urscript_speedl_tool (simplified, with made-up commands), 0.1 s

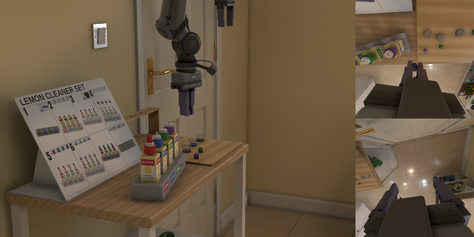R 203 96 2367, 0 100 0, 43 0 90, 94. L 23 332 1658, 0 100 0, 62 0 79, 15. Base. Camera 505, 0 21 98, 100 1 0

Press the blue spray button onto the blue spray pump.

right: speedl(in_tool([0.000, 0.000, 0.000, 0.00, 0.00, 0.00]), a=5)
right: rq_move(0)
left: speedl(in_tool([-0.056, -0.219, -0.075, 0.00, 0.00, -0.16]), a=5)
left: rq_move(255)
set_base([0.000, 0.000, 0.00])
